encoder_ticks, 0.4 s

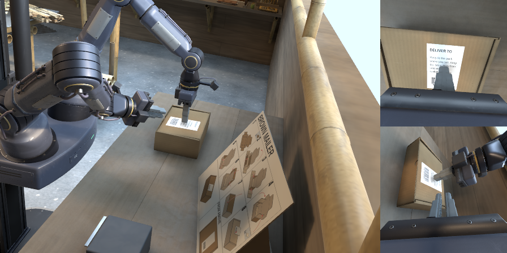R joints 16 46 48 139 6 -49 -126, 412 52 150, 67 68 -31, 45 -3 90, 8. L joints -38 40 -40 96 5 53 -1, 485 157 94, 1 0 -100, -5 -100 0, 0. Torso joints 441. Base. Camera 605 -1067 691, -7 89 -45, 98 15 13
2227,2570,2593,3634,2112,1490,612,8,1612,2500,1591,3136,2108,2655,2036,0,441,0,0,2048

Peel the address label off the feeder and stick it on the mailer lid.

2472,2370,2754,3666,2111,1762,735,9,1615,2504,1594,3152,2110,2635,2033,0,440,0,0,2048
